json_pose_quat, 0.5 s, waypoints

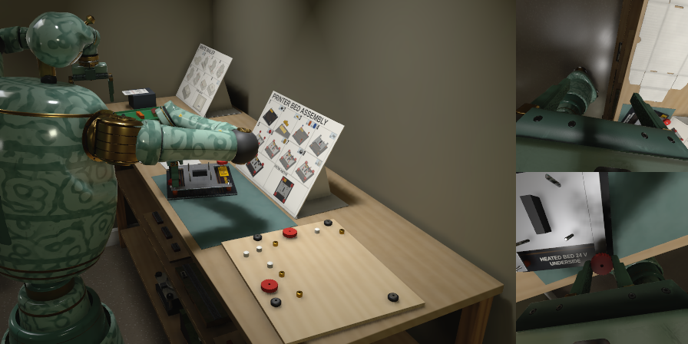R 404 -111 56, 0 1 -100, -66 -75 0, 35. L 463 286 239, 0 0 -100, 78 -62 0, 110. Base. Camera -659 -1074 720, 78 48 -41, 53 -85 1
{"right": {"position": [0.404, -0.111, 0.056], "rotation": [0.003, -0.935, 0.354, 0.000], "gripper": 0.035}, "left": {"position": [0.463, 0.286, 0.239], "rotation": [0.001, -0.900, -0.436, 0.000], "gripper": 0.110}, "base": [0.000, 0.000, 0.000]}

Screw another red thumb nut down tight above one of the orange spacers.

{"right": {"position": [0.404, -0.111, 0.048], "rotation": [0.003, -0.933, 0.360, -0.002], "gripper": 0.000}, "left": {"position": [0.464, 0.286, 0.239], "rotation": [0.003, -0.900, -0.435, 0.000]}}
